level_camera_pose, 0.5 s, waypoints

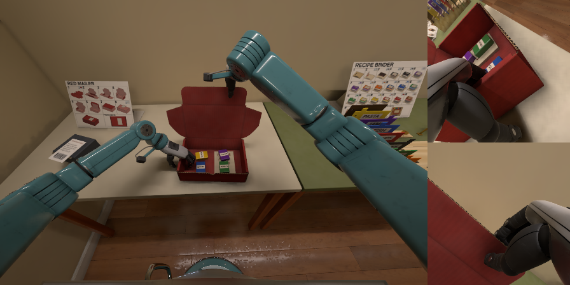R 59 274 489, 1 97 25, 2 -25 97, 6, tips 15 36 124, 21 58 125, 4 55 125. L -138 547 362, -1 100 0, -100 -1 -5, 53, tips 15 -13 125, 21 -81 126, 4 -81 125. Base. Head 0 48. Camera 565, 0 74 67, 100 0 0
R515569372501597525502475597006t500500500i500500500m500500500 L465637341499600500400499495053t500500500i500500500m500500500 B500500500 E500500

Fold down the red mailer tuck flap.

R515569373501597524502476597001t500501501i500491500m500498500 L465639340497600500400497495055i501496501m499499501 E499500
